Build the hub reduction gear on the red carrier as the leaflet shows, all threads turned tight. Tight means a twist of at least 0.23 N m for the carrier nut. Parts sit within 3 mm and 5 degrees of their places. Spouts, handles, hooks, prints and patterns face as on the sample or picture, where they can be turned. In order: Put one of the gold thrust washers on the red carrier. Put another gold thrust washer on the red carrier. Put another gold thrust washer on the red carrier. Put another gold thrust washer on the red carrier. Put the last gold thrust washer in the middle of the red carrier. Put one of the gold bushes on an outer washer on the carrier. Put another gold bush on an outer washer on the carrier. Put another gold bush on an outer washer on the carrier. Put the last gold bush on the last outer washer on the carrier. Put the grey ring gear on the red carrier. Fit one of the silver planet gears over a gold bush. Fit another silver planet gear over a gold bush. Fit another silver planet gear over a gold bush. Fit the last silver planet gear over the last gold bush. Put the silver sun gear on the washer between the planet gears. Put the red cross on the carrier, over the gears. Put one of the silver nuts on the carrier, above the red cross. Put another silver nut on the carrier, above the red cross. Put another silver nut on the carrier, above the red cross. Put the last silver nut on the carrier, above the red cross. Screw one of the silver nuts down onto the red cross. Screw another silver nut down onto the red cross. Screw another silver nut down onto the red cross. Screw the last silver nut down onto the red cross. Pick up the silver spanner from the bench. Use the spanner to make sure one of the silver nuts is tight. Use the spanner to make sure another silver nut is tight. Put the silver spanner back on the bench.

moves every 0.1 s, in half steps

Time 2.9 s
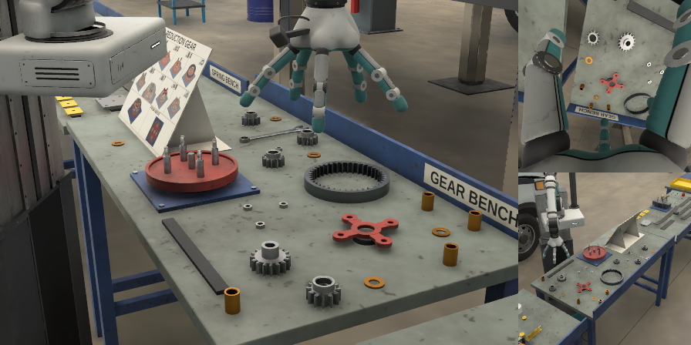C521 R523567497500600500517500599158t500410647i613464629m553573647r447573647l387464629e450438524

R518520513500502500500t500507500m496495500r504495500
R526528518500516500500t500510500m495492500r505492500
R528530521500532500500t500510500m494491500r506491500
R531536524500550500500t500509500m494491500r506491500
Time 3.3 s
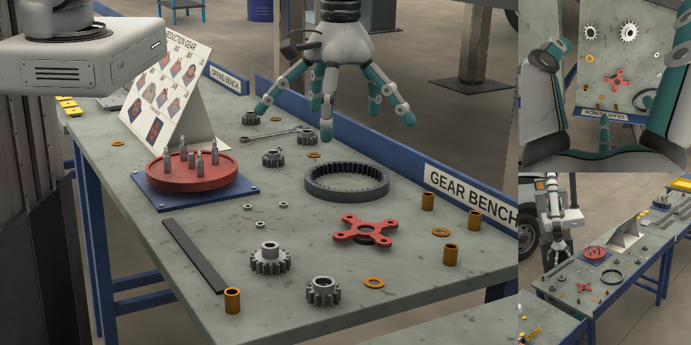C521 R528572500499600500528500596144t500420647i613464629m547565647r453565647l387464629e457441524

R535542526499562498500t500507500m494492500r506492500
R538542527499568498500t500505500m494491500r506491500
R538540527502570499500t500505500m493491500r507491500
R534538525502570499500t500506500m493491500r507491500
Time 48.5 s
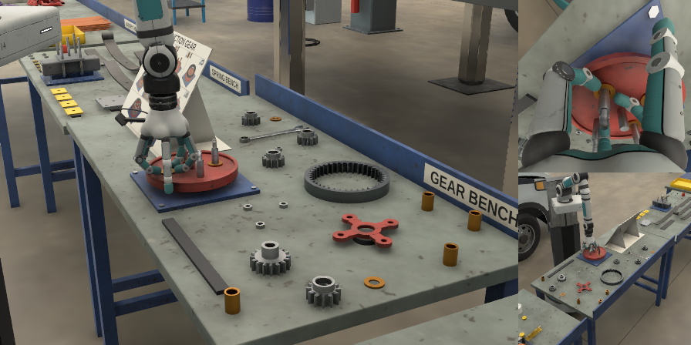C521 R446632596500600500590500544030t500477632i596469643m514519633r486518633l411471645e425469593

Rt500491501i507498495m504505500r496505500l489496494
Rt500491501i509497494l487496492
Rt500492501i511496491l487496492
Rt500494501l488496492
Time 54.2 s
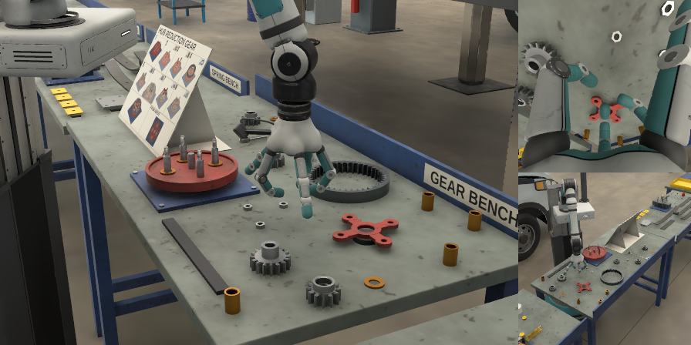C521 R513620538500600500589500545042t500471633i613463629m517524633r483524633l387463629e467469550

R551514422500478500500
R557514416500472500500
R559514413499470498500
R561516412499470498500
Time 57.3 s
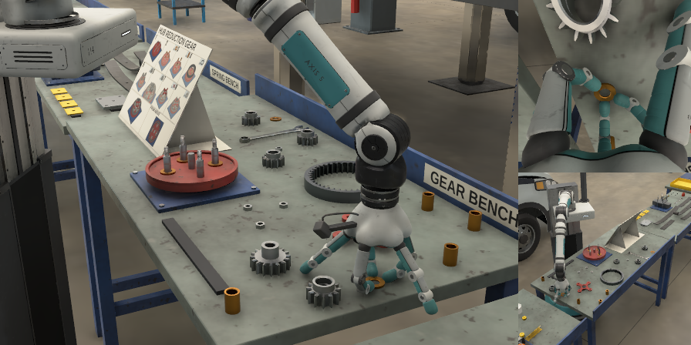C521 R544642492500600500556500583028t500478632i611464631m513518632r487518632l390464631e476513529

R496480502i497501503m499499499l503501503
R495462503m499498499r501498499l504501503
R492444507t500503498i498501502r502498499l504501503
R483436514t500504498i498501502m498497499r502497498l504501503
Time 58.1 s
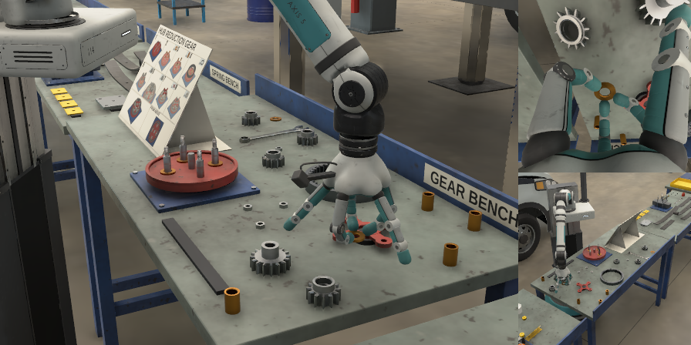C521 R536623499500600500557500582028t500478632i606465635m513518632r487518632l399467638e472489533

R441476546t500507495i497501502m496494496r505494496l505502503
R444484544t500508495i497501502m496493496l505502503
R452490538i497501502l506502503
R466494525i495502504m496494496l506502503
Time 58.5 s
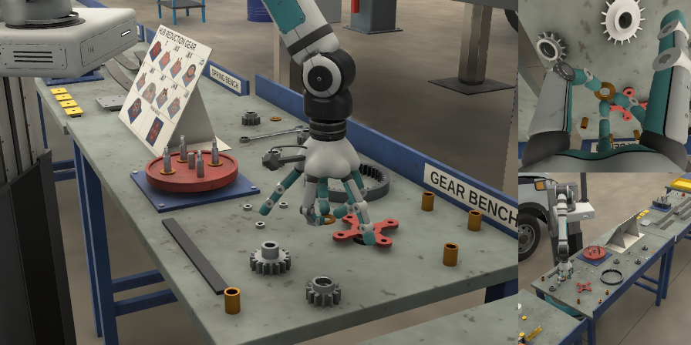C521 R524620509500600500557500583028t500478633i602467638m512518633r487517633l406470642e468477536

R479498516t500507495i494502504l505501503
R490498508m497494496r504495496
Rt500506496i499500501l503501501
Ri498500501m497495497l502501501
Rr504496497
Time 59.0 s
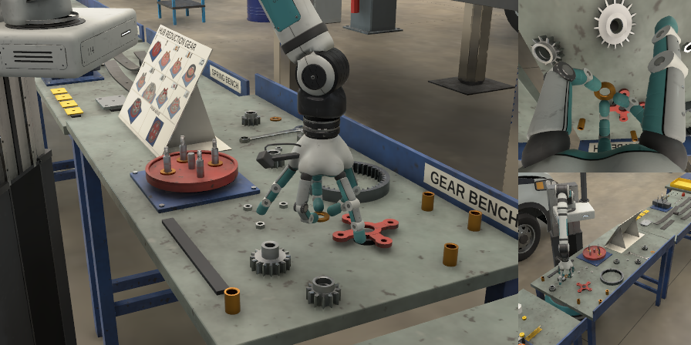C521 R523620511500600500556500583028t500478633i597468642m512518633r487517633l411471645e467476537

Ri499500500
Ri499500500 B497504500
Ri498501501 B491510500
B484518500
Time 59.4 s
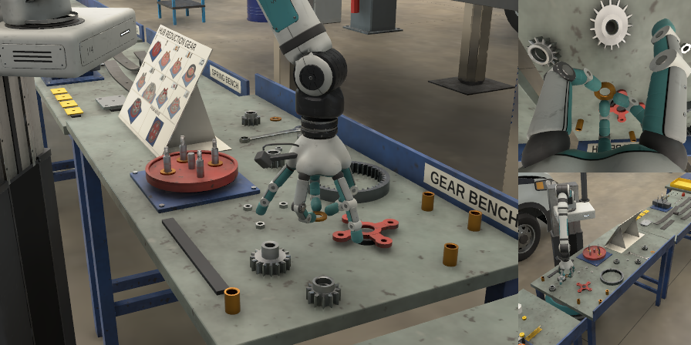C521 R521620513500600500556500583028t500478633i595469643m513518633r487518633l411471645e466476539

Ri496501502 B478525500
B473532500
B469536501
Ri498501501m498495497 B466540501
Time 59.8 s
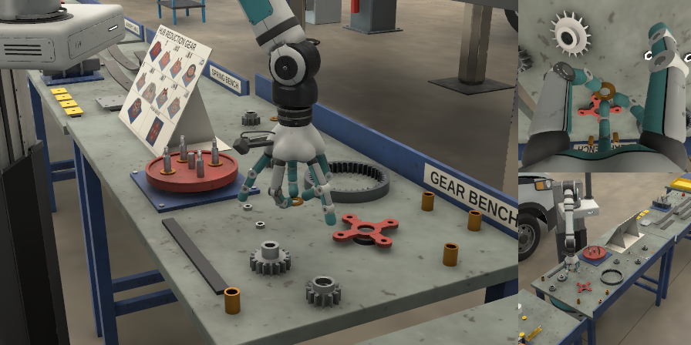C521 R511620530500600500556500583028t500478633i591470644m513518633r487518633l411471645e457475554

B463542500
Ri498501501 B462543500
B463543500
B464542500
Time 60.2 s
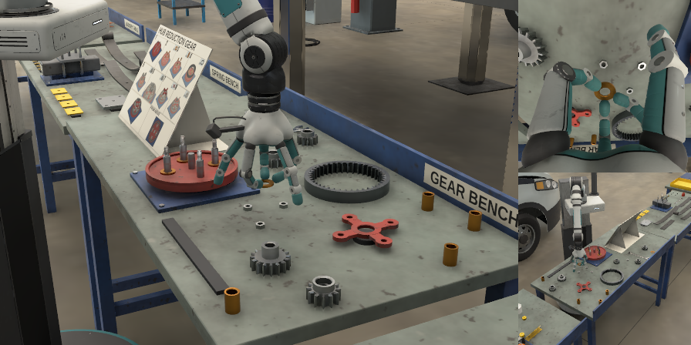C521 R498619551500600500556500583028t500478633i590471645m513518633r487518633l411471645e444476575

B466539500
B469535501
B474530501
B479524500
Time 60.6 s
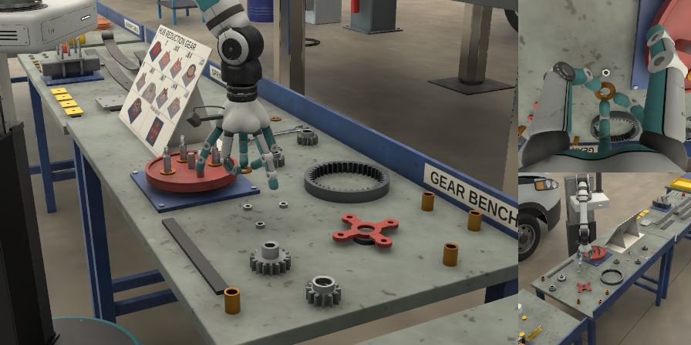C521 R489619566500600500556500583028t500478633i590471645m513518633r487518633l411471645e434476592

B485517500
B492510500
hold
hold
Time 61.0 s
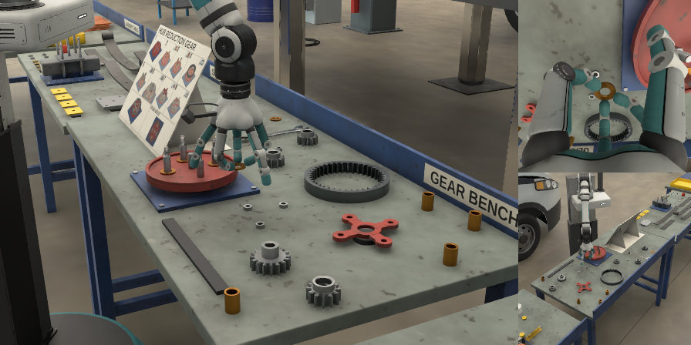C521 R486620572500600500556500583028t500478633i590471645m513518633r487518633l411471645e430476598

hold
hold
hold
R489492508
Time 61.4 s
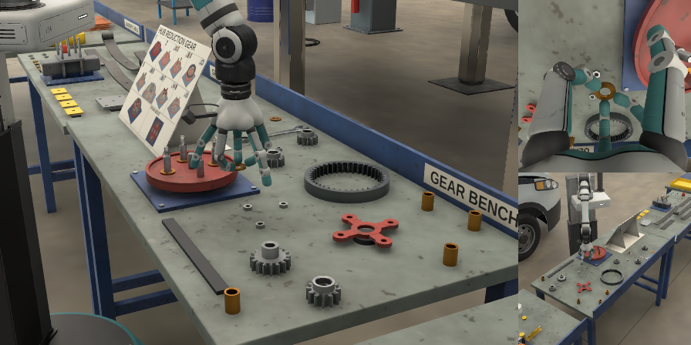C521 R486620571500600500556500583028t500478633i590471645m513518633r487518633l411471645e430476598

R481488515500498500500
R476486518500490500500
R472486520500478500500
R470482524500460500500
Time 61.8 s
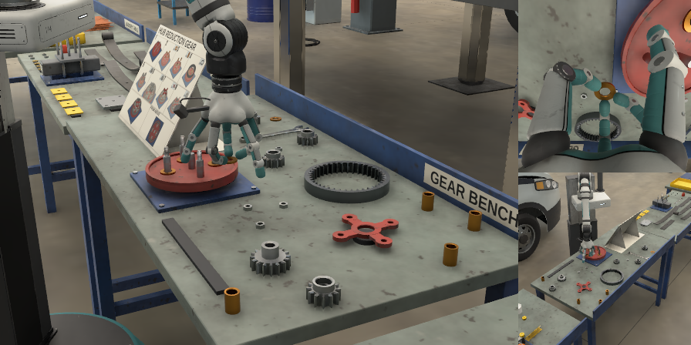C521 R481617576500600500546500589028t500478633i590471645m513518633r487518633l411471645e428471600

R468482525500446500500
R468482525500440500500
R468482525500438500500
R466484525500436500500
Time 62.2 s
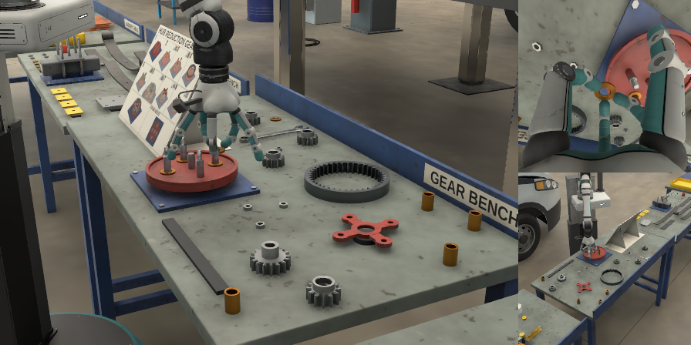C521 R474613581500600499503501600028t500478633i590471645m513518633r487518633l411471645e425465603

R466484525501438502500
R470486524501444502500
R471490523502454499500
R471494523502468499500
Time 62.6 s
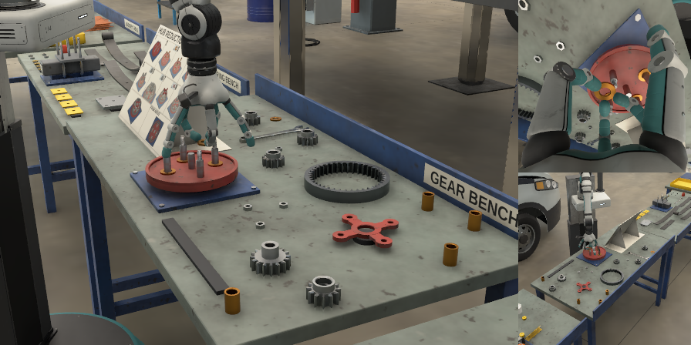C521 R468611586500600500465500594028t500478633i590471645m513518633r487518633l411471645e422460605

R472498520500482500500
R480506513
R487510509
R493508504
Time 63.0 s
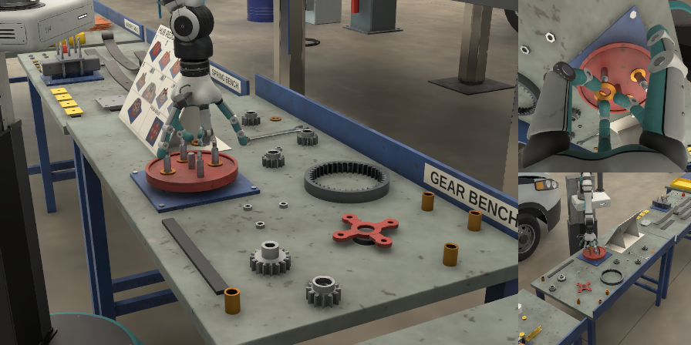C521 R465612589500600500460500592028t500478633i590471645m513518633r487518633l411471645e421459607

hold
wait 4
R499498498
R499498498500498500500
hold
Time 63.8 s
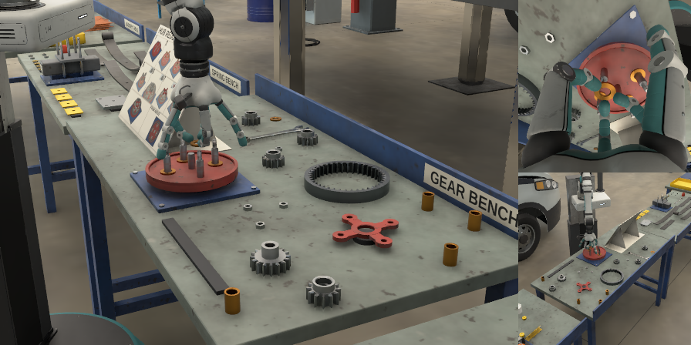C521 R465613589500600500460500591028t500478633i590471645m513518633r487518633l411471645e421459606

hold
R500504500
R502510499
R501520497
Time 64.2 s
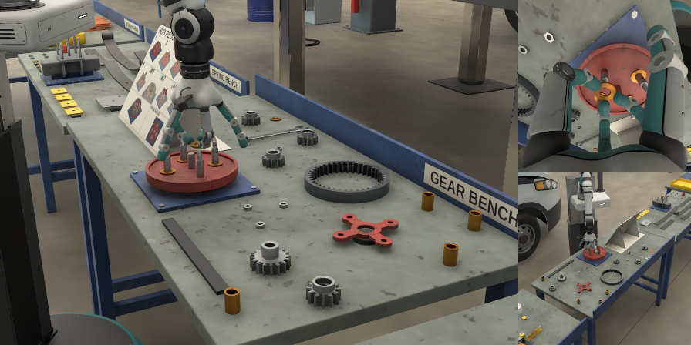C521 R465614589500600500459500591028t500478633i590471645m513518633r487518633l411471645e422460606

R499528498
R497534499
R497536499
R497536499
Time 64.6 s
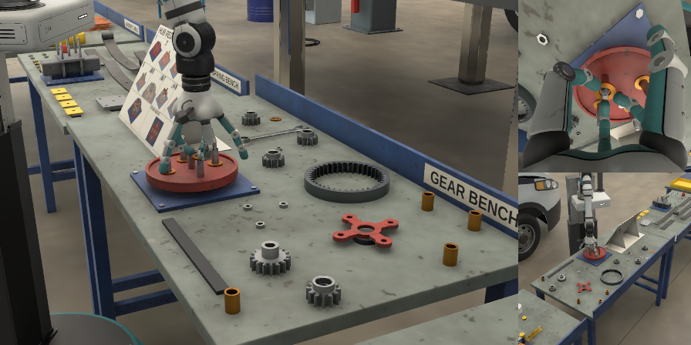C521 R465621589500600500459500591028t500478633i590471645m513518633r487518633l411471645e426466605

R498534501
R498532501
R497528499
R499524498t500505497m497495496r503496498
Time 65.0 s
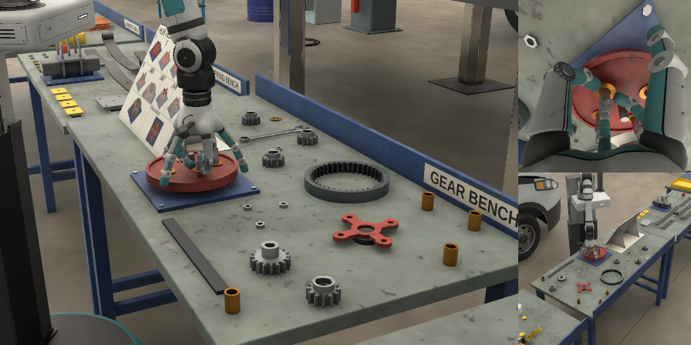C521 R465629589500600500459500591028t500478633i590471645m513518633r487518633l411471645e430471603

R499518498
R497510499
R497504499
R497502499
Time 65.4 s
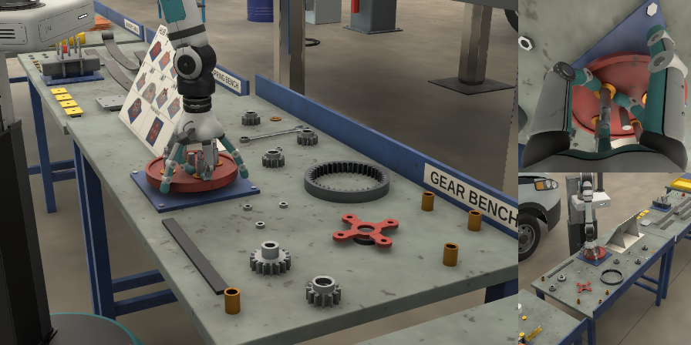C521 R465631589500600500459500591028t500478633i590471645m513518633r487518633l411471645e431473603

hold
hold
R497498499
hold
hold
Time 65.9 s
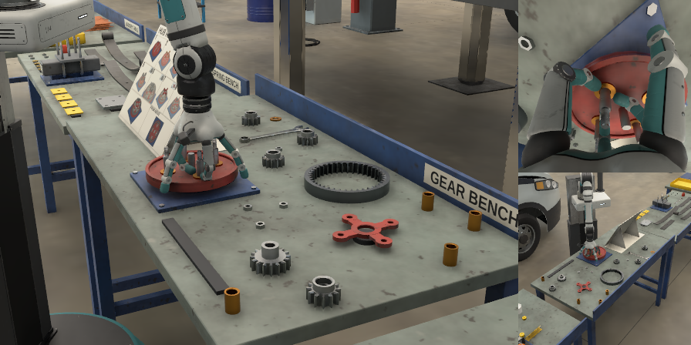C521 R465631589500600500459500591028t500478633i590471645m513518633r487517633l411471645e431473603

hold
Rt500503498m498497498r502498498
Rt500501500m500499500r500499500
Rt500499500m500501500r500501500
Rm501501500r499501500
Rt500498500
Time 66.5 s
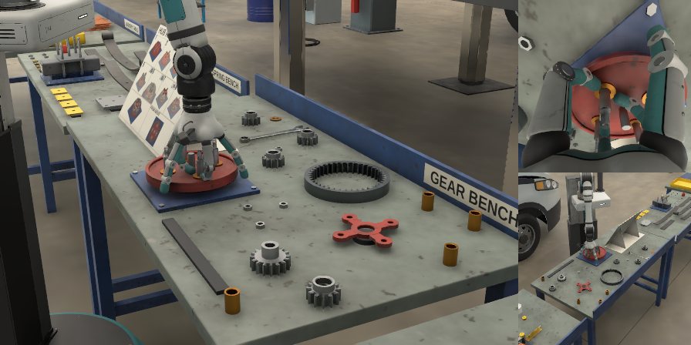C521 R465631589500600500459500591028t500478633i590471645m513518633r487518633l411471645e431473603

Rt500497500i508498496m502503500r498503500l492497496
Rt500494500i513496492m504505500r496505500l485495491
Rt500494500i516495489r496505500l485495491
Rt500495500i515495489l487496491
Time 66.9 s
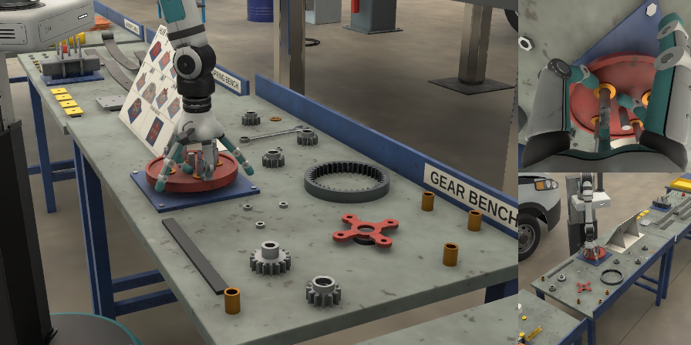C521 R465631589500600500459500591040t500472632i602467637m517523633r483523633l397466637e431473603

Rt500496500l490497492
Ri507498495l493498494
Rt500497501i504499497l495498495
R499496498
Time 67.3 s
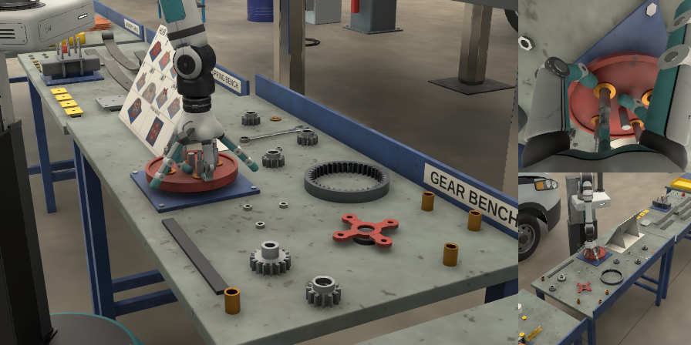C521 R465631589500600500459500591043t500470632i612464630m517523633r482524633l389464630e431473603

R499486498
R500468500t500499501i500500499
R498442501t500501500
R498424501t500502500
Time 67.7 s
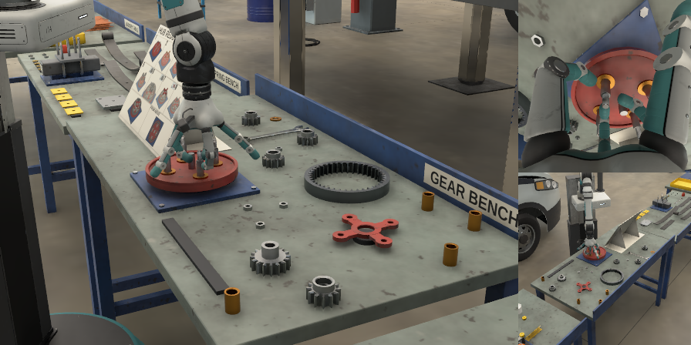C521 R465625589500600500459500591044t500469633i610464631m517523633r482524633l388463629e428468604

R500416504i504499496
R502422512i504499496
R506436524
R510454535i504498496
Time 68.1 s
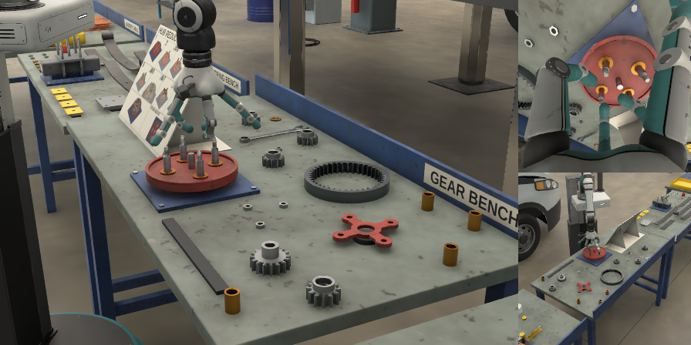C521 R467607593500600500459500591043t500470633i610465632m517523633r482524633l388463629e419457609

R516474546i504498496
R518490554
R519504556i502499498
R515510549
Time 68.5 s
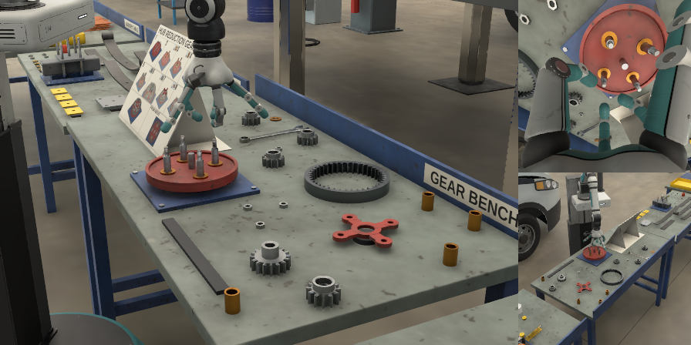C521 R470606603500600500459500591043t500470633i612463630m517523633r482524633l388463629e420455616

R508510532i501500499
R502506517
R501502506
hold
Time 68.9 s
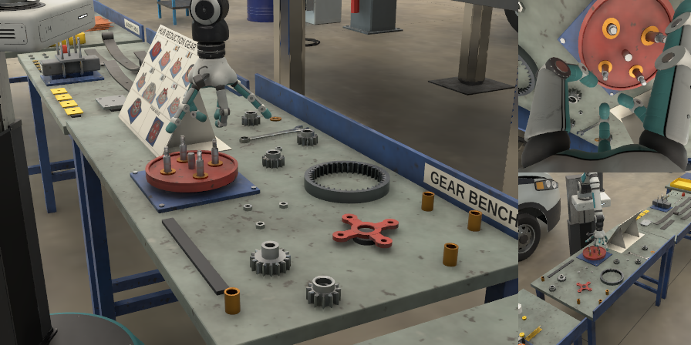C521 R472607608500600500459500591043t500470633i611464631m517523633r482524633l388463629e422456618

hold
hold
R506500511t500498500m501502500r499502500
R516502525500502500500t500495503m503505503r497505503
R533506548500506500500t500493506m505507507r495507507
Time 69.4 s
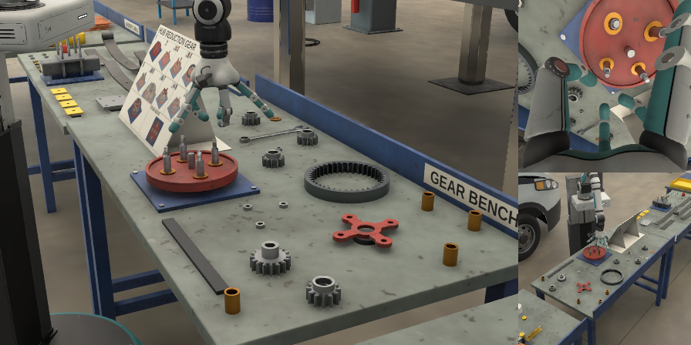C521 R473608609500600500459500591045t500469633i611464631m518524633r482524633l388463629e423457620

R545508565500510500500t500492509m506508510r496506508
R552510579500512500500t500491510m506508510r496506508
R554510586500516500500t500490507m507509507r494508506
R552512590498518501500t500489504m507510504r492511505
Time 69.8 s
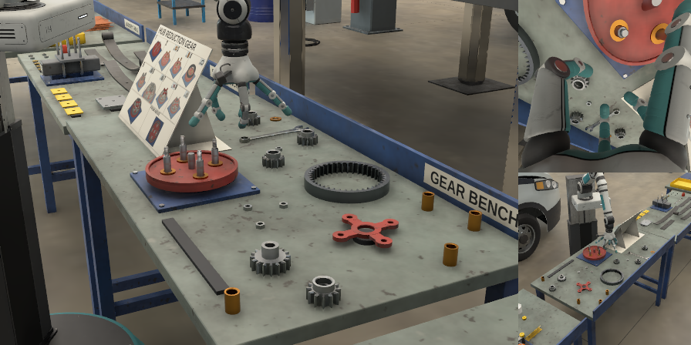C521 R484610624499600499467500594066t500459644i611464631m525534644r476533643l388463629e429463629

R550510591498518501500t500489501m507510502r492512503
R547510593500518500500t500489500m507510500r492511501
R543510595500520500500t500487500m507510500r493510500
R539512595500520500500m505507500
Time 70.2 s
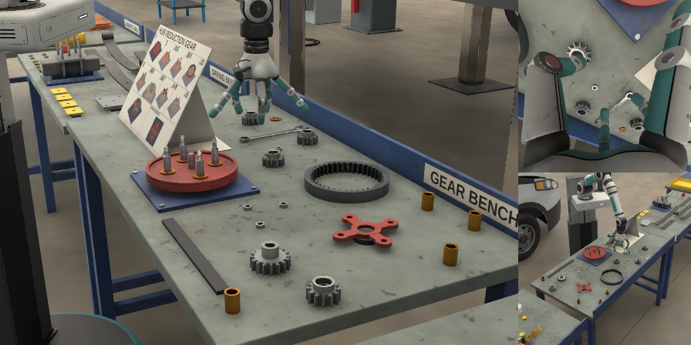C521 R495613644498600498480502598095t500445646i611464631m533545647r467545646l388463629e434471640

R532512596500520500500r497504500
R524512594500520500500
R519510592500518500500
R510508588500516500500
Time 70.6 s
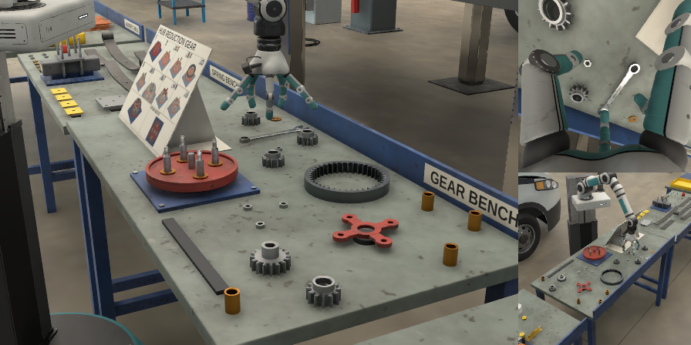C521 R503616668497600497497503600109t500438646i611464631m537551647r464551646l388463629e437479651

R501508589500516500500
R491510592498518501500
R482510596498518501500
R478512601500518500500
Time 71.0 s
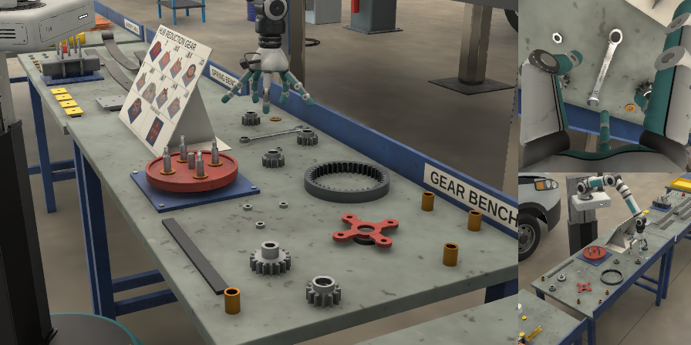C521 R502618688495600496510504599109t500438646i611464631m537551647r464551646l388463629e436485662

R477514599500518500500
R478520589500516500500
R482528579500512500500
R484538559500510500500
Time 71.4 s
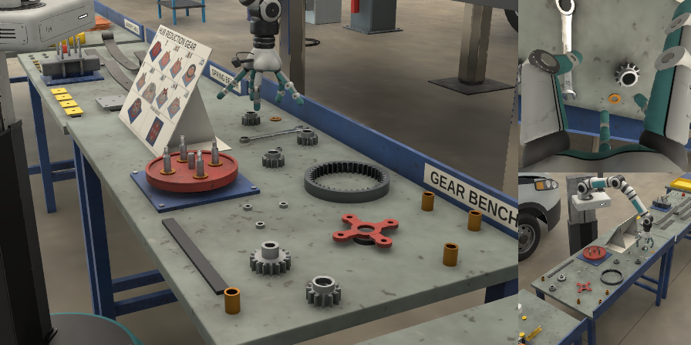C521 R498623708495600496522505597109t500438646i611464631m537551647r464551646l388463629e434493673

R487542539500506500500
R493534520
R497522506
R498510501
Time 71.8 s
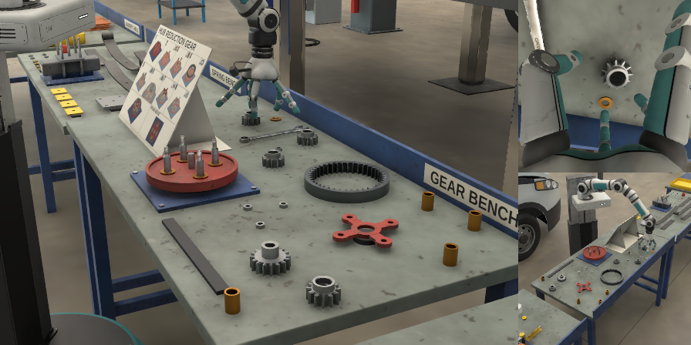C521 R497631714494600495524506597109t500438646i611464631m537551647r464551646l388463629e434501676

hold
hold
R498496496
R498498496
R496510497
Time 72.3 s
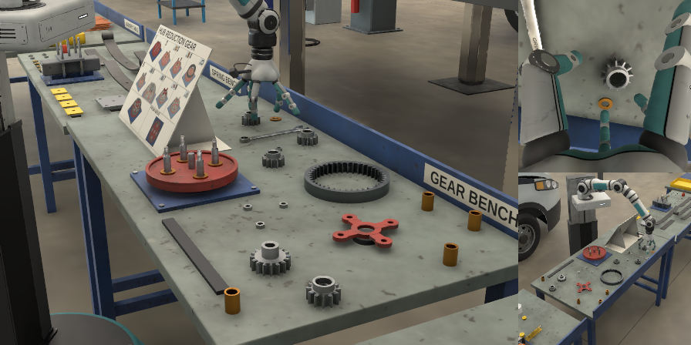C521 R497632714495600496524505597109t500438646i611464631m537551647r464551646l388463629e434501676

R495522498
R495522498
R497514499
R497506499
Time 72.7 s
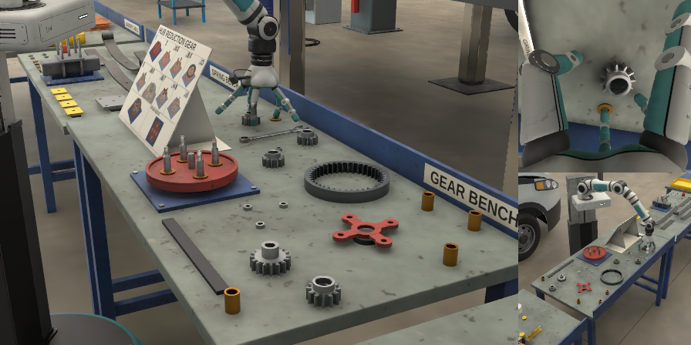C521 R496636714495600496524505597109t500438646i611464631m537551647r464551646l388463629e435505677

R496502497
R496500497
hold
R496498500
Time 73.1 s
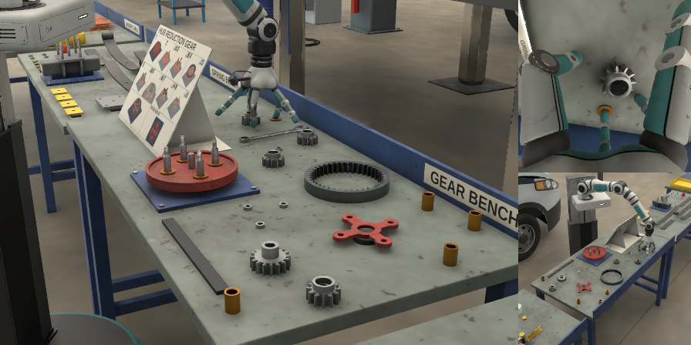C521 R496637714495600496524505597109t500438646i611464631m537551647r464551646l388463629e435505677

R492498502
R488498507
R481498511
R474496514
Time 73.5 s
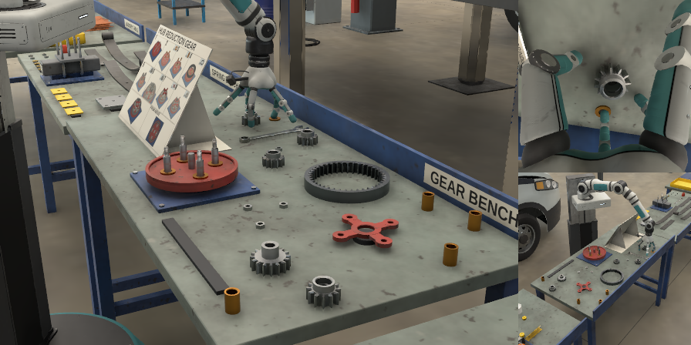C521 R495637715495600496524505597109t500438646i611464631m537551647r463551646l388463629e434505678

R470496516
R468496517
R468498520
R468498520
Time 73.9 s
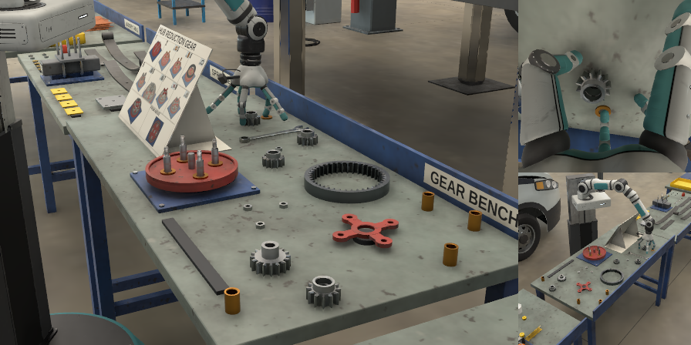C521 R488637720495600496524505597109t500438646i611464631m537551647r463551646l388463629e432502681

R468498520
R468498520
R468496517
R474496514
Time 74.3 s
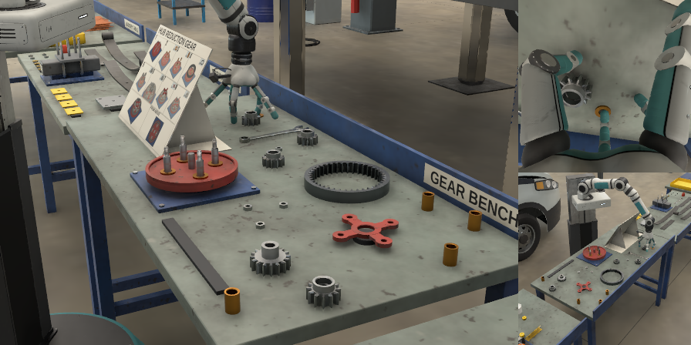C521 R481637725495600496524505597109t500438646i611464631m537551647r463551646l388463629e429500684

R479498512
R486498508
R489498504
R494494501
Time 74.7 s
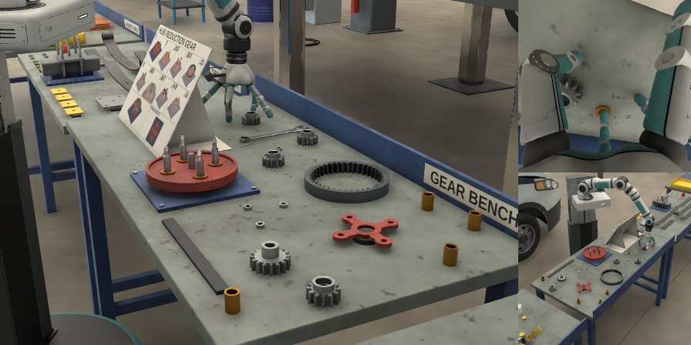C521 R478637727495600496524505597109t500438646i611464631m537551647r463551646l388463629e428499685

R496486500
R497474499
R496466497
R498476496
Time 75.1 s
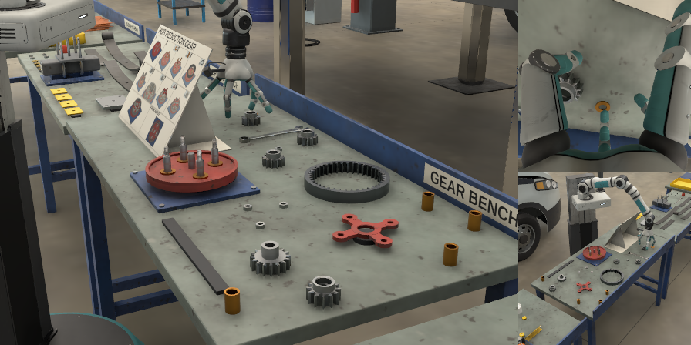C521 R478633727495600496524505597109t500438646i611464631m537551647r463551646l388463629e427496685

R499490498
hold
hold
R497486499t500502500m499499500r501498500
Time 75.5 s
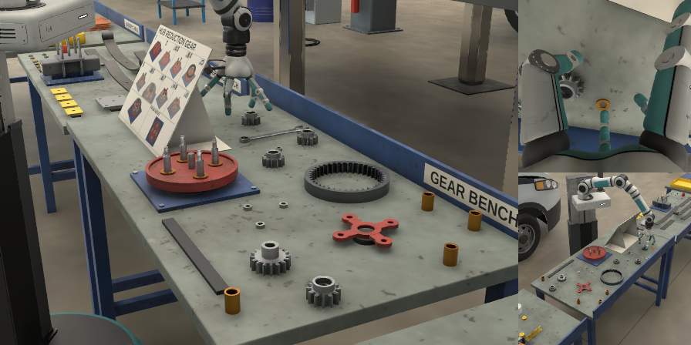C521 R478632727495600496524505597109t500438646i611464631m537551647r463551646l388463629e427495685

R500474500499502498500t500506500m497496500r503495500
R506468503499506498500t500509500m495493500r505493500
R512472509501512497500t500511500m494491500r507491500
R523488517503522496500t500511500m493490500r507491500
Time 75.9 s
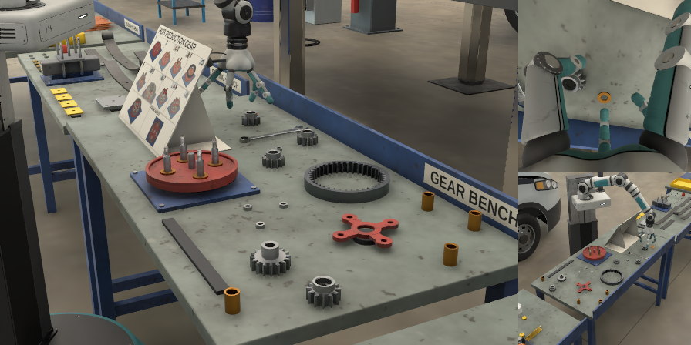C521 R480626728496600496529505596094t500446646i611464631m533545647r468544646l388463629e426492684

R528508521503530496500t500511498m493490499r507490499
R530522522502534495500t500511494m493490495r507491495
R528526521502532495500t500511492m493491492r507491492
R523528517504530495500t500510490m493491489r506491489
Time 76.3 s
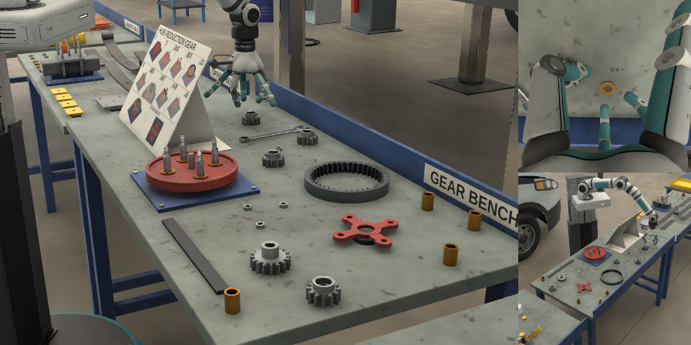C521 R487630733498600498551503586064t500461641i611464631m524533642r477533642l388463629e428500686

R519528514504526495500t500506494m494492490r506492491
R515528510503520496500t500503496m497496494r503496494
R512528509501512497500m498497497r502497497
R507524505r501498499
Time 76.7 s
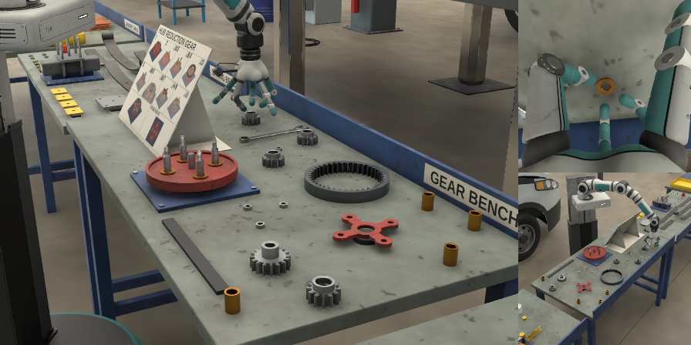C521 R491637736500600499563501577048t500467634i611464631m519526633r482525633l388463629e429509686

R501518502t500501499
R499508498t500502499m499499500
Rt500504499
Rt500501500i501500499m498498499r502498499l501500501
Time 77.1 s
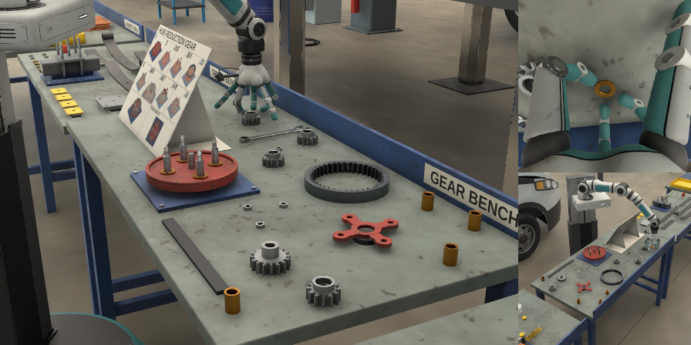C521 R491640736500600499563500577045t500469633i611464631m518524633r482524633l388463629e429513687

Rt500500499i502499498m500499500r501500500l499500500
Rt500499500m500499500
Rt500502498i501500499m499498499r501498499l502501502
R497496499t500500499i501500499m500501500r499500500l501500501
